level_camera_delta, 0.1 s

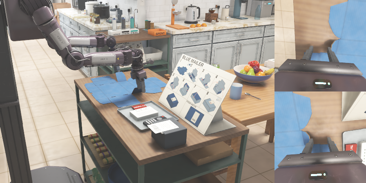R 21 625 1581, 16 98 7, 42 0 -91, 49. L -143 626 1927, 16 98 8, 43 0 -90, 49. Base. Camera 1545, 0 38 93, 100 1 0

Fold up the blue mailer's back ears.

R487493529500500501501 L513493472499500500501 B500500500
